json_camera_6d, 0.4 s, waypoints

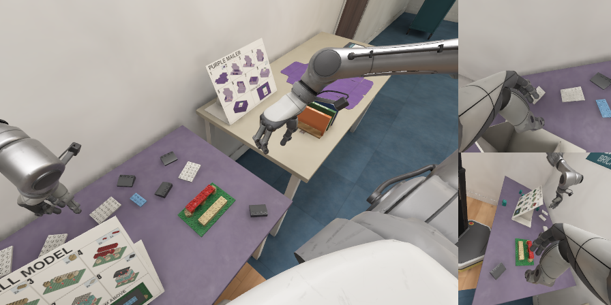R 129 -22 619, 1 67 74, -95 25 -21, 42, tips 14 21 134, 26 80 136, 7 80 136, -11 43 71. L -434 148 582, 15 66 73, 98 2 -21, 42, tips 14 -22 134, 26 -80 135, 7 -80 135, -11 -44 71. Base. Camera 778, 0 -66 -75
{"right": {"position": [0.129, -0.022, 0.619], "rotation": [0.325, 0.699, -0.637, -0.946, 0.248, -0.209], "gripper": 0.042, "thumb": [0.014, 0.021, 0.134], "index": [0.026, 0.080, 0.136], "middle": [0.007, 0.080, 0.136], "ring": [-0.011, 0.043, 0.071]}, "left": {"position": [-0.434, 0.148, 0.582], "rotation": [0.153, -0.747, 0.647, 0.977, 0.018, -0.211], "gripper": 0.042, "thumb": [0.014, -0.022, 0.134], "index": [0.026, -0.080, 0.135], "middle": [0.007, -0.080, 0.135], "ring": [-0.011, -0.044, 0.071]}, "base": [0.000, 0.000, 0.000]}

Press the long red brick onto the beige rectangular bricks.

{"right": {"position": [0.129, -0.021, 0.619], "rotation": [0.325, 0.699, -0.637, -0.946, 0.249, -0.209], "gripper": 0.043, "thumb": [0.014, 0.021, 0.133], "index": [0.026, 0.081, 0.136], "middle": [0.007, 0.080, 0.136], "ring": [-0.011, 0.043, 0.071]}, "left": {"position": [-0.504, 0.220, 0.558], "rotation": [-0.053, -0.750, 0.660, 0.988, -0.137, -0.077], "gripper": 0.043, "thumb": [0.014, -0.022, 0.134], "index": [0.026, -0.080, 0.136], "middle": [0.007, -0.080, 0.135], "ring": [-0.011, -0.044, 0.071]}, "base": [0.000, 0.000, 0.000]}
